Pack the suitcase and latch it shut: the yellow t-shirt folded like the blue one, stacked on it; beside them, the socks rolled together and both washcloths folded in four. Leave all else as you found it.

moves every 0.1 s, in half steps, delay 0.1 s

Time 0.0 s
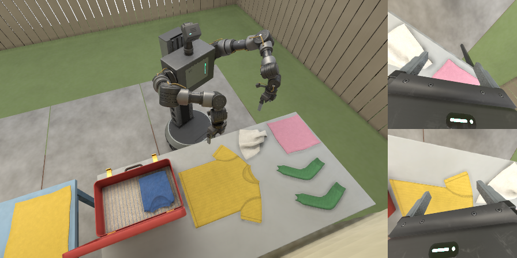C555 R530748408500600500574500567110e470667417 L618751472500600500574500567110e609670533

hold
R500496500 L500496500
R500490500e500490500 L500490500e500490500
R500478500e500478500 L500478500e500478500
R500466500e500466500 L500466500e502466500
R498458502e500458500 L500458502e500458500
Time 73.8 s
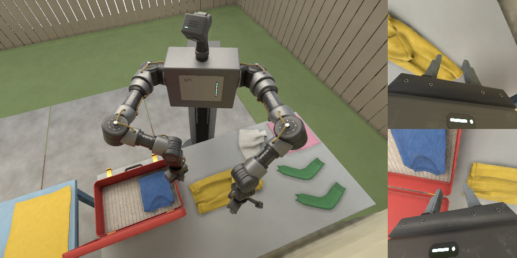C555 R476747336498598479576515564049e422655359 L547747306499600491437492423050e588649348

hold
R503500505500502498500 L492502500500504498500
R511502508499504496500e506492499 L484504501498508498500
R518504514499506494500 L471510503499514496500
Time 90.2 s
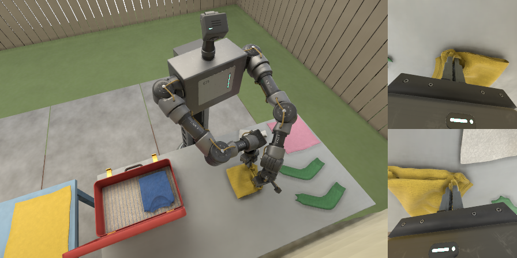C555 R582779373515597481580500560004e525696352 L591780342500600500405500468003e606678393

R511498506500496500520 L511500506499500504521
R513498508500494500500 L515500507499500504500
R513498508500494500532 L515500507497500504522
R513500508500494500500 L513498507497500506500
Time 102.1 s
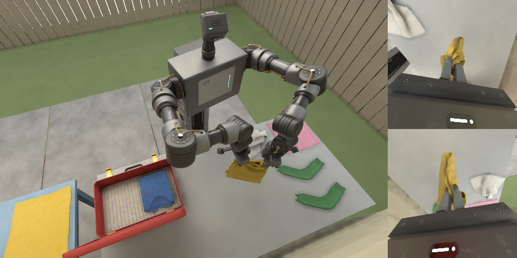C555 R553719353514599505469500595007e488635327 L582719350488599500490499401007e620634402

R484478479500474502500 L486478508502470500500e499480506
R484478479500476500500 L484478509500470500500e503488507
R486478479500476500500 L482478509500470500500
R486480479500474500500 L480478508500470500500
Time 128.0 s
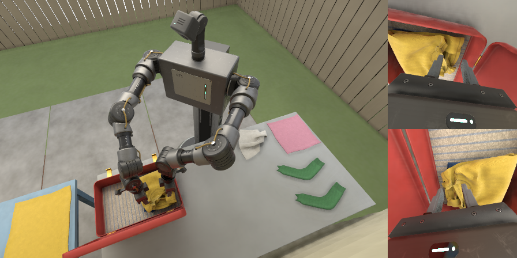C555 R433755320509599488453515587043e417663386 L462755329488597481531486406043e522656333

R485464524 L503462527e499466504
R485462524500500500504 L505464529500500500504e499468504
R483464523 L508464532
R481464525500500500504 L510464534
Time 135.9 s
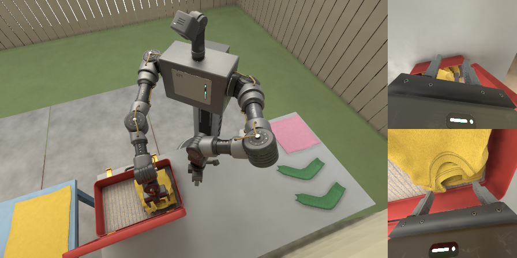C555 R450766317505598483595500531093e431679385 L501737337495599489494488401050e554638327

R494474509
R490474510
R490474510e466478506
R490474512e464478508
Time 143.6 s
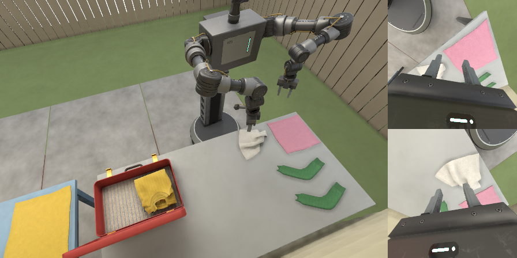C555 R580732415508600497517501599050e515643412 L645732476505599489587490451050e690634502

B500500525
R498500500 B500500514
R496500499 L498498498500502500500 B502500505
B508500500
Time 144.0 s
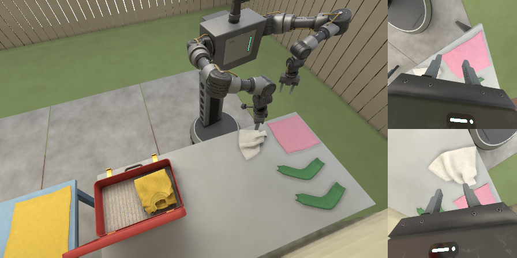C555 R589732417508600498511501599050e526643409 L649732482506599489589490456050e693634512

B519500499
B531500499
B542500500
B551500500
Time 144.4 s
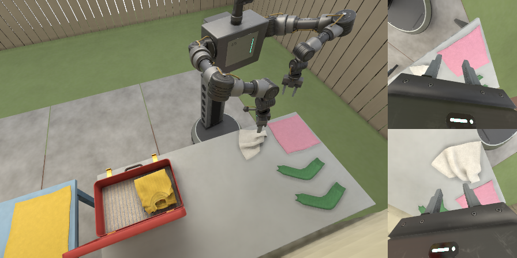C555 R592731409509600497511502599050e529643403 L653731474506599489589489456050e696634506

B558500500
B564500500
B566500500
B568500500
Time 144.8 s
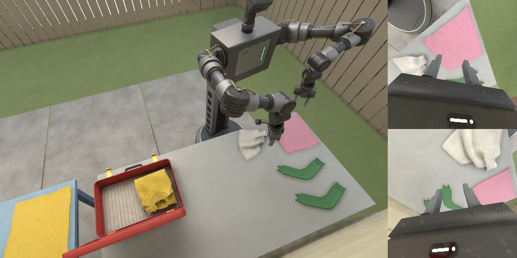C555 R605732387508600498511501599050e541643382 L666731452506599489589490456050e708634486

B566500500
B563500500
B558500500
R498498502 B550500500
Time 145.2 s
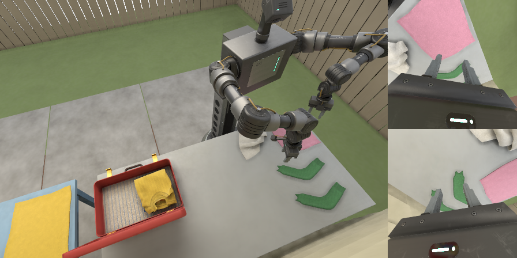C555 R620732360508600498511501599050e557643353 L681732426506599489589490456050e724634457

B541500500
L497498506 B531500500
B519500500
hold
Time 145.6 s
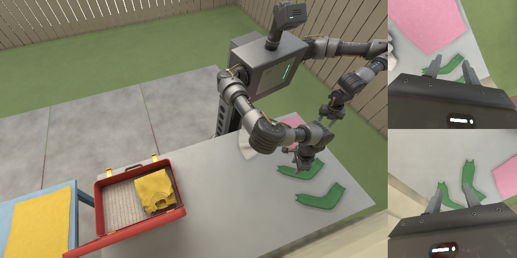C555 R627732348508600498511501599050e564643341 L687732413506599489589490456050e731634445

hold
hold
hold
hold
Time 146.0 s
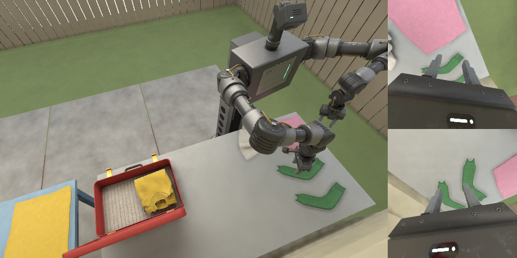C555 R626731349508600498511501599050e564643341 L687731414506599489589490456050e731634445

hold
R500502498500496500500 L503502493500506500500
R500502498500492500500 L504502489502512500500
R503504496500488502500 L506504479502518500500
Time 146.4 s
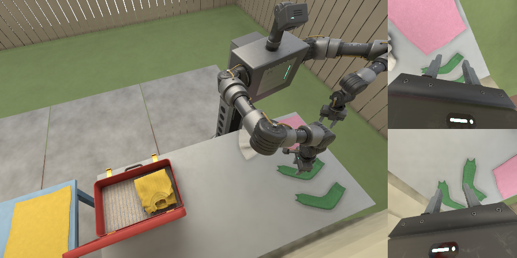C555 R626732348508600498508501600050e564643341 L688732413506599489587490452050e731634445

R505508493499484504500 L508508469504524501500
R508512489499480504500 L514512460504530501500
R508514487500478502500 L517514454504536499500
R508514487500476502500 L515514452504538499500
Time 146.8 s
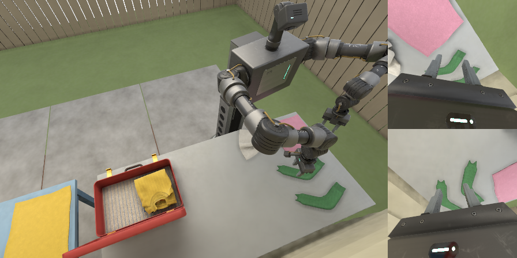C555 R628734346506600499497502600050e566644341 L690734407503600491578492438050e731636444

R508514487499476504500 L515516454504538499500
R508516487499476504500 L515516454506536501500
R510518488499478504500 L517518452506536501497
R510520488501476504500 L515518452504538501500e482508474
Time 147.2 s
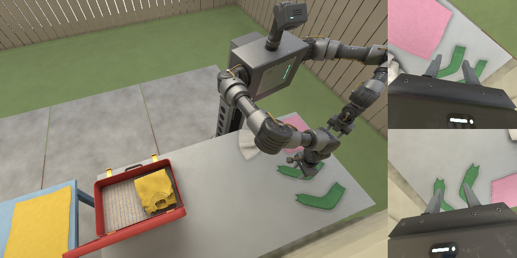C555 R629737344504600499480501598050e569645342 L693737397501600494559495420050e730639440

R509520485501476504500 L515518452504538499500e479504472
R509518485500476502500 L515518454504538499500e475504469
R508520487500478502503 L515520452504538499500
R511520486500476502500 L517520452504538499500
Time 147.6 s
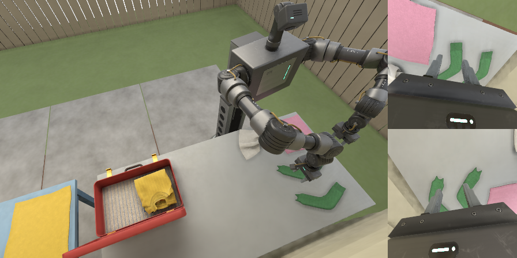C555 R631742341502600501462500593053e574647344 L696741386500600498533498405047e724641433

R513522486499476504500 L517522452504536501500
R513522484497476504500 L517522452502536498500
R513522484498474502500 L517522450499538494500
R511522484498474502500 L516522448498538491500
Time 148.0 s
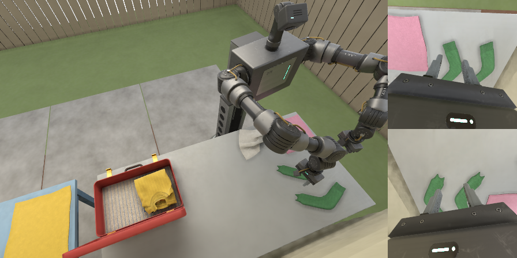C555 R634746338499600500447500585053e580650345 L700746376502600500507500400047e718645426

R514522482498474502500 L514522446496536491500e469528468
R515522483498474502500 L517522444496536491500e471534470
R518522481498472502500 L517524444498536491500e467536469
R517526483496472501500 L517526444498536491500e461532468
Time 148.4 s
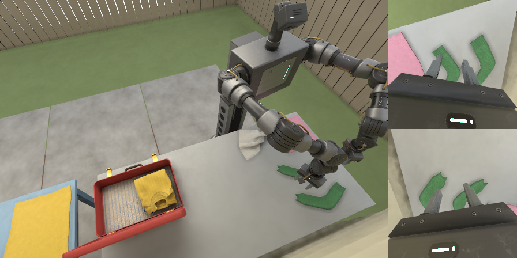C555 R637750335498600499434500575053e584652347 L703750366506600498484499401047e713649421

R516528481496474501500 L514528446498536491500e463540471
R514530482498474502500 L512530445498538491500e465546471
R515532483497474504500e530532514 L510534447497538493500e462550473
R515538483497472504500 L512538449495538493500e463552479
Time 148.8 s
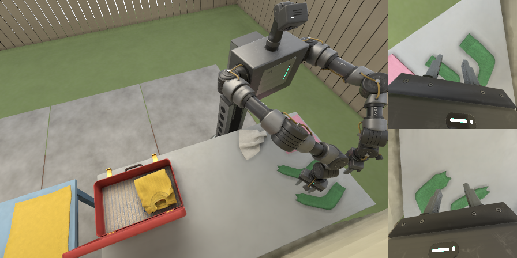C555 R640756331497600497421500561053e589655350 L705756355510599495459499409047e705657414

R515542485498472502500e524542515 L513540452496536491500e459556478
R513546484496472501500e518548514 L512546456496536491500e457562482
R510554488496472501500e516558513 L509556461497536493500e450572487
R508560487496472501500e517562517 L508562467497534495500e447574490
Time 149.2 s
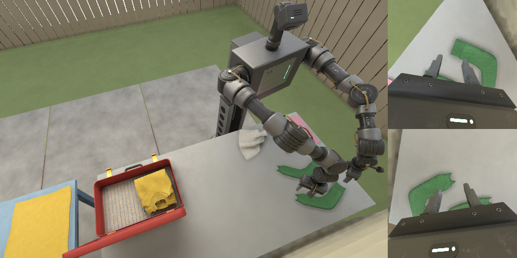C555 R643766327497600494409500542053e596667354 L708766345513598489435500424047e693672409

R508564491498474500500e516564521 L507566473495530495500e447578492
R505554495498480500500e513554519 L506556481495522495500e452566497
R503540496498486500500e511536516 L502542488496516497500e460554499
R500520498498492500500 L501520492e476528500
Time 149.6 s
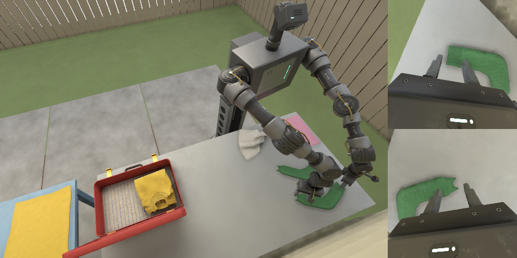C555 R644777326497600492404500528053e599678358 L709777341513598484423500436047e683685408

Le490512500
hold
hold
R502502500 L500504500498500498500
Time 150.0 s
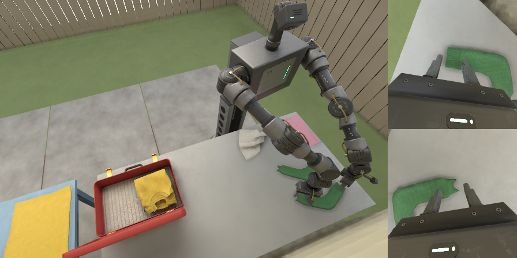C555 R644778326498600492404500526053e599678358 L709778340513598484422500437047e682687408

R500516500496500501500 L500516498489496492500
R500530500493500503500 L501528494483494485500
R502534500493502503500 L501530492484496489500
R504530503 L499528494493498495500
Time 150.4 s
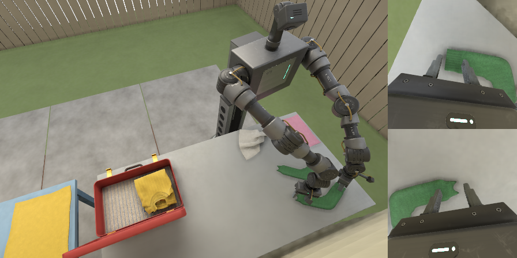C555 R644783326496599489404499527053e601682361 L709783339521595476424500435047e688687410

R500520500 L501518496
R498512500 L496512497
R498504498 L500506498
R500506500 L500506500
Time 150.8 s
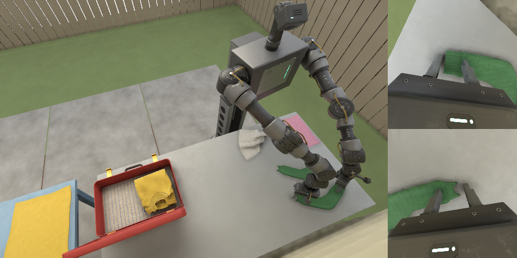C555 R644786325496599488404500527053e602685363 L709785339521595475424500435047e684691410

R500506500 L502506500
R500508500
hold
R500508500502500500493 L500506500500500500493
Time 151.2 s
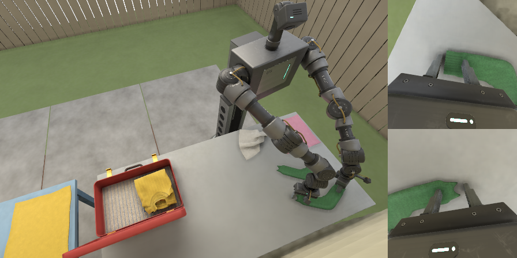C555 R644786326497599488404500527053e602686363 L710786339521594475424500435047e683692410

R502508498 L498508498
R502508498500500502490 L498506498502500500488
R504506499 L496506497
R504506499502500502494 L496506499502500498494
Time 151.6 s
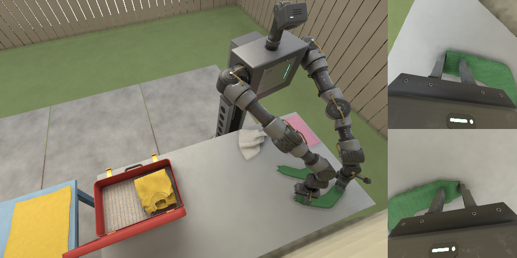C555 R645786325497599488404500527039e603686364 L709786338521595475424500435035e680693410

R506508499 L494508497
R504506499500500502493 L496508499500500500494
R506506499 L494508497
R504506499500500500494 L496508499502500500494
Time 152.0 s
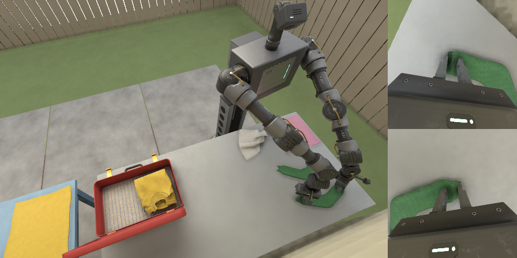C555 R646786325497599488404500527025e605688367 L708786337521594474424499435023e678694409

R506508499 L494508499
R504508499502500500493 L496508499502500500495
R506506499 L494508499
R504506499500500502496 L496508499500500500496
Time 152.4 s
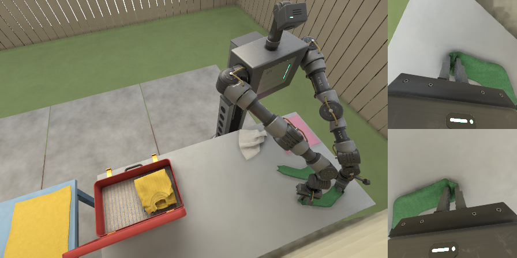C555 R647786325497599488404501527012e606689368 L708786337521594475424500435012e676695409

R506508499 L494508497
R506506499500500502495 L496508497502500500495
R506508499 L494508497
R506508499
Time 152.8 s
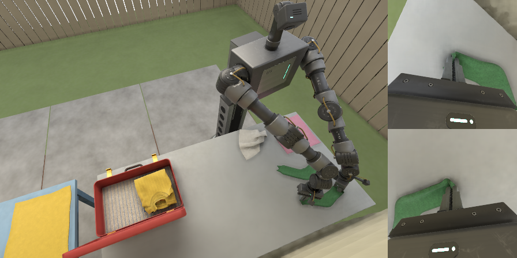C555 R649786324496599488404500527003e609692373 L707786336521594475424500435003e674696409

L496508499
hold
hold
R500506500
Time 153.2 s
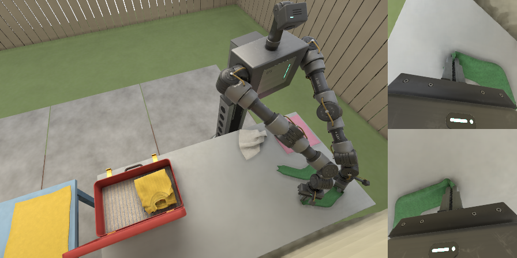C555 R649786324496599488404500527003e610692374 L706786336521594475424500435003e674696409

hold
L498510500
hold
hold
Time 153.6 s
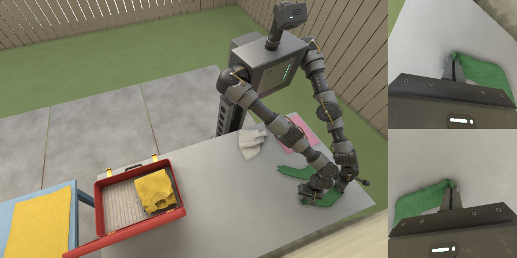C555 R649786324496599488404500527003e610692374 L706786335521594475424500435003e674696409

L500510502
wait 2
R500500500 L499504504
R502492502502498498500 L497496506504500503500
R499480504504498499500 L496484509505500505500
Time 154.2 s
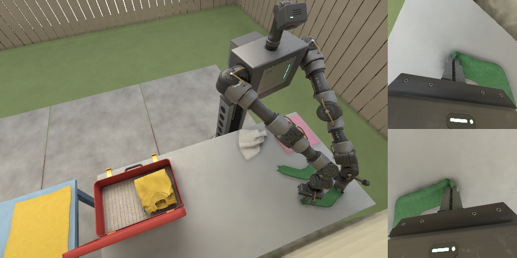C555 R649786324497599488404500527003e609691372 L706785336521595476424500435003e674696409

R499468508504500499500 L496470511507500505500e518468491
R495458513504500499500 L495460515507498505500e530460493
R496456520504498499500 L492458521509498506500e541456499
R494456519504498499500 L492456521509500508500
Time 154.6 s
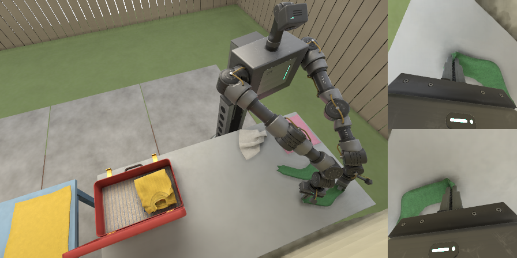C555 R649780326497600490404500526003e606684366 L705780338518596479425500434003e678690408

R494458521504500499500 L492458523
R492458523504500499500 L491458527505500505500
R491458527 L491456527
R490460533 L490458531504500503500
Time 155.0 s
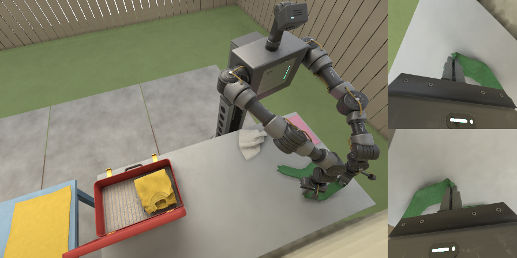C555 R648770331498600493403500526003e598672356 L703770343514598483424500435003e695678411

R487464534502500500500 L490464533504500503500
R487472536504500501500 L487474534504500503500
R487482538 L489482535504500503500
R486490542504500499500 L489490539505500505500
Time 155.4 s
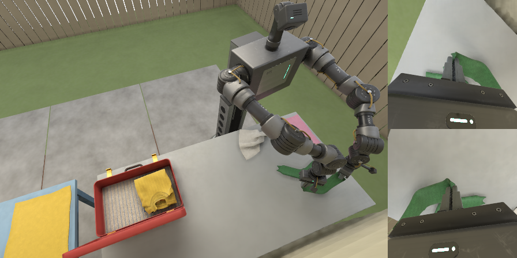C555 R645764337498600494403500526003e594668353 L701764349513598485424500435003e702674414

R485494546 L486492540505500505500e530484516
R483496548 L484496544505500505500e529484518
R483498546502500500500 L486498544506500503500
R484508542504500501500 L486508542
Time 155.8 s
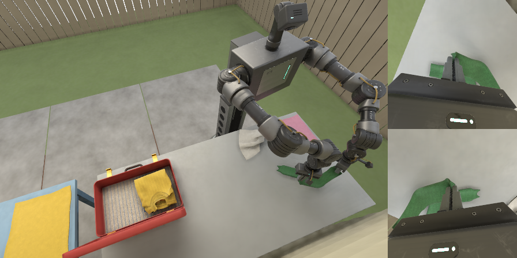C555 R642763348499600495403500526003e588666349 L698763358510599488424500435003e710671419

R486518540 L487518536504500503500
R489528539502500498500 L487530534503500505500
R489532535502500498500 L490534531503500505500
R487536534 L488536532504500503500
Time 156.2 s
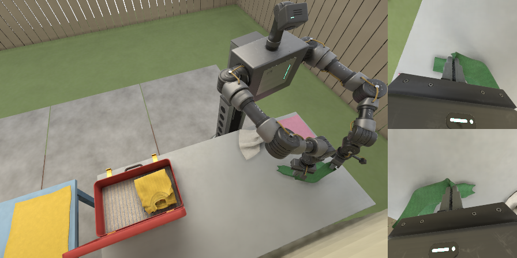C555 R640768355500600498403500526003e587670349 L696768365508599490424500435003e714674422

R487534534502500500500 L490534533504500503500
R488534532502500498500 L491532529
R490536533 L491534529504500503500
R490536531 L491536529
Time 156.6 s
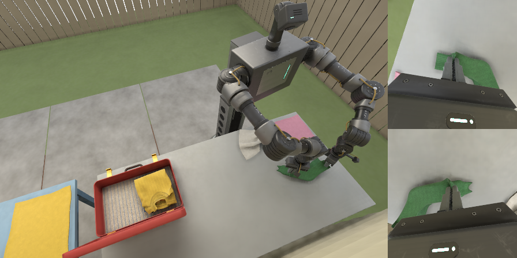C555 R637775362500600499404500526003e586676349 L694775371506600493424500435003e715679424

R490534531502498500500 L491536527504500503500
R491532527 L491534525
R492530523 L492528521
R493522517500500498500 L495522517
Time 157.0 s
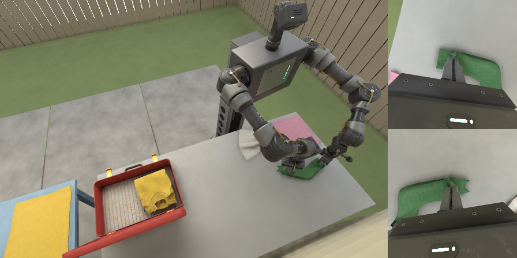C555 R635781367500600500403500526003e586681350 L692782376505600494424500435003e716683426

R495516513 L496516511502500500500
L497508506
hold
hold
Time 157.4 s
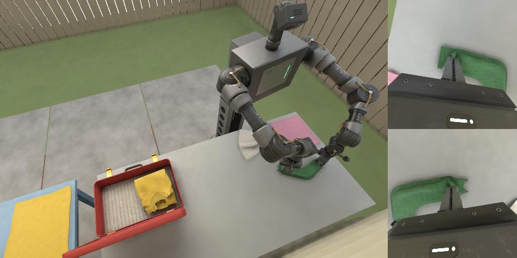C555 R635783369501600500403500526003e586683351 L692784378505600495424501435003e716685426

hold
R496500501500500500510 L502498502502500502510
R492498500500502500518 L504498503503500505517
R487498502500502498500 L511498506507500507500
R487496504499500496533 L518494512507500507510
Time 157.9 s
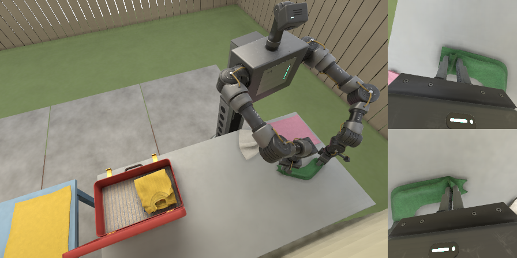C555 R634783369501600500404501527012e585683350 L692784378503600497424500435020e716685427

R483496505499500494500 L526486523505496505500
R483496505497500493512 L531474532502490502505
R485498505 L524454533502480500500
R489500506498500498508 L515438527500470500505
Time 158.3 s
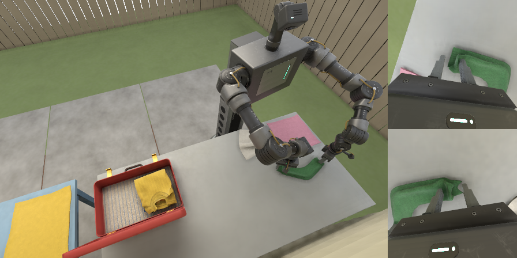C555 R630783370505600498404505527046e580683348 L698778384500600500429500429035e722681432

R493500503500500498500 L506434523500464500500
R494500501500500498500 L500438522500460500504e525456517
R496500499500500498500 L494454523502462502500e520462514
R498500500 L489472524501462506504e517476515
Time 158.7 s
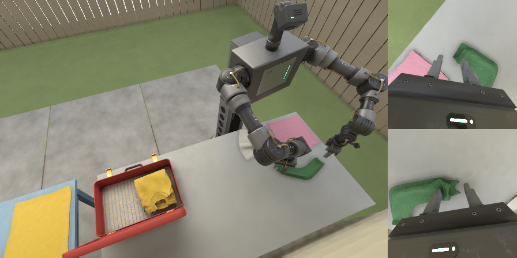C555 R629783370506600499404506527054e578683347 L698767388500600499447499415044e727676435

L487482528500462508500e517492519
L486486530501462506503e517486519
L484486532501464506500
L480486531501464506504
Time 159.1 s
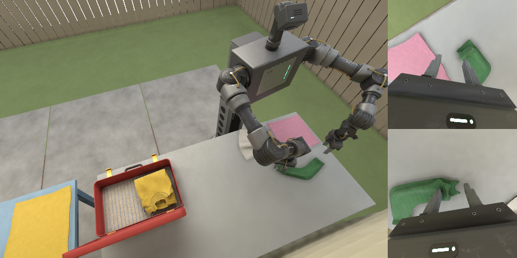C555 R629783370506600499404506527054e578683347 L696764393496600499471498404051e731672439

L478486530500462508500
L480490533500462508504
L480492533500462508500
L478492532501464506504
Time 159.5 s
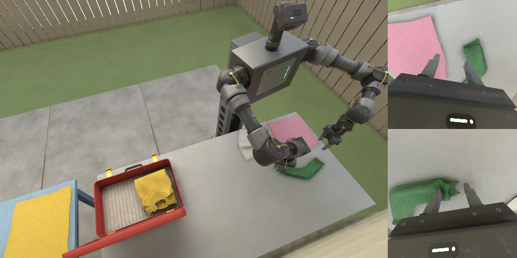C555 R629783370506600499404506527054e578683347 L691761400491600497501497400059e735673446

L476492532501464506500
L476494530501464506503
L476496530500462508500
L476496530500462508504
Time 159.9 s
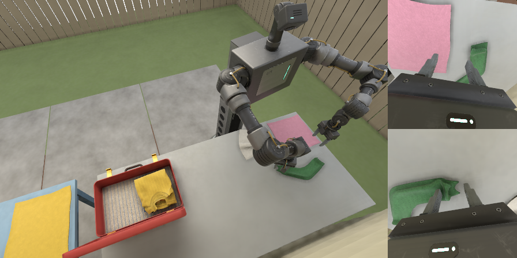C555 R629783370506600499404506527054e578683347 L686760407488599494527498404066e737675450

L476498528500464508500
L477498526501464506500
L478500522497464507500
L476500520492464509503e509510526
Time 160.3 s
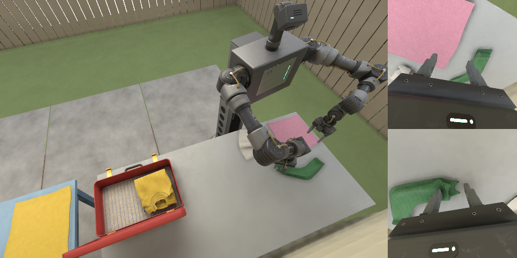C555 R629783370506600499404506527054e578683347 L682759412485598491548499412070e739676453

L478504518490464508500
L476506518490464508500
L474510518490464508500
L473508515490464508504
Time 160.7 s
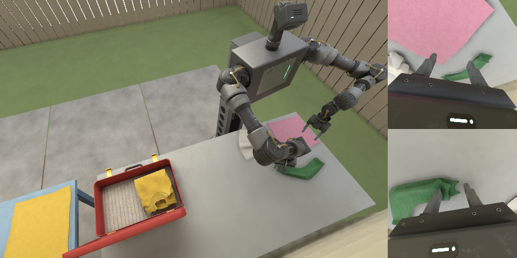C555 R629783370506600499404506527054e578683347 L677760416483596479571497430073e740681459

L473512515490464508500
L473514513490464508500
L473516513491466506500
L471516513490466508500
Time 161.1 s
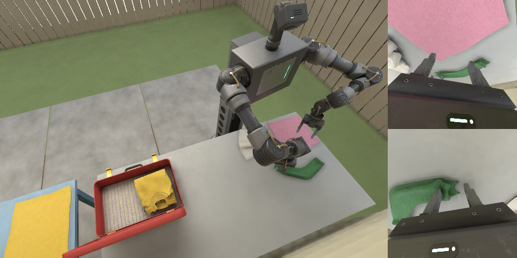C555 R629783370506600499404506527054e578683347 L672763418485594468587497450077e739687461

L473516511491468506500
L478514508493472507503
L483512505495478505500
L487508506495484503500
